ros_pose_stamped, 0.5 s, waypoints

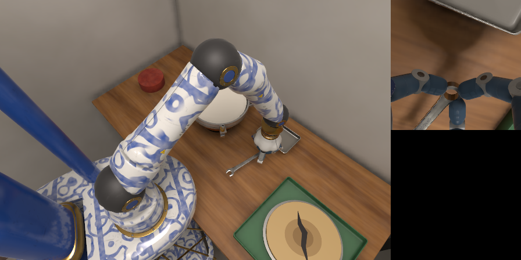R 523 91 810, 3 1 -100, 23 -97 0, 14, tips 0 -19 132, 10 6 130, -12 9 130. Base. Camera 191 -252 1642, 13 54 -83, 94 -33 -7
pose: {position: {x: 0.5233, y: 0.0907, z: 0.8102}, orientation: {x: -0.993, y: -0.117, z: -0.017, w: 0.004}}
gripper: {position: 0.0139}
thumb: {thumb_x: 0.0000, thumb_y: -0.0188, thumb_z: 0.1318}
index: {index_x: 0.0097, index_y: 0.0063, index_z: 0.1305}
middle: {middle_x: -0.0117, middle_y: 0.0086, middle_z: 0.1298}
base: {forward: 0.0000, left: 0.0000, turn_left: 0.000}

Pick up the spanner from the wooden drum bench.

pose: {position: {x: 0.5243, y: 0.0938, z: 0.8543}, orientation: {x: -0.924, y: -0.383, z: -0.011, w: 0.012}}
gripper: {position: 0.0000}
thumb: {thumb_x: 0.0000, thumb_y: -0.0032, thumb_z: 0.1203}
index: {index_x: -0.0051, index_y: -0.0052, index_z: 0.1157}
middle: {middle_x: -0.0006, middle_y: -0.0041, middle_z: 0.1192}
